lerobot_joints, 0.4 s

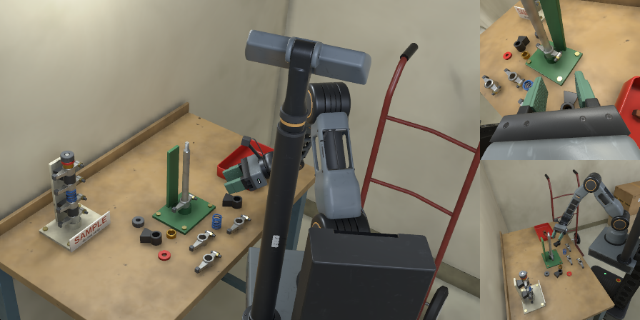R joints -13 37 118 83 63 29, 423 255 95, -11 89 -45, 99 11 -2, 49. Torso joints 538. Base. Camera -984 293 1202, 81 -4 -59, 2 -100 8
{"j1.pos": -13.0, "j2.pos": 37.3, "j3.pos": 117.7, "j4.pos": 83.2, "j5.pos": 63.3, "j6.pos": 29.2, "grip.pos": 52, "t1.pos": 538.4, "forward.pos": 0.0, "left.pos": 0.0, "turn_left.pos": 0.0}

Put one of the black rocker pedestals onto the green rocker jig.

{"j1.pos": -9.9, "j2.pos": 38.2, "j3.pos": 122.0, "j4.pos": 90.4, "j5.pos": 60.7, "j6.pos": 23.7, "grip.pos": 52, "t1.pos": 538.4, "forward.pos": 0.1, "left.pos": 0.0, "turn_left.pos": 0.0}
